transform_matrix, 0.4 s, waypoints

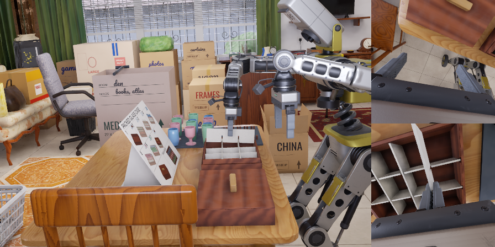R 451 -32 871, 6 -1 -100, -18 -98 0, 3. L 377 460 1012, 0 0 -100, -3 -100 0, 110. Base. Camera 763 1634 1354, -7 -97 -25, -99 9 -6
right matrix: 0.982 -0.176 0.062 0.451 -0.176 -0.984 -0.014 -0.032 0.064 0.003 -0.998 0.871; gripper: 0.003
left matrix: 1.000 -0.026 0.000 0.377 -0.026 -1.000 0.003 0.460 0.000 -0.003 -1.000 1.012; gripper: 0.110
base: 0.000 0.000 0.000

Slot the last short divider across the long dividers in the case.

right matrix: 0.984 -0.176 0.023 0.451 -0.176 -0.984 -0.005 -0.033 0.024 0.000 -1.000 0.853; gripper: 0.000
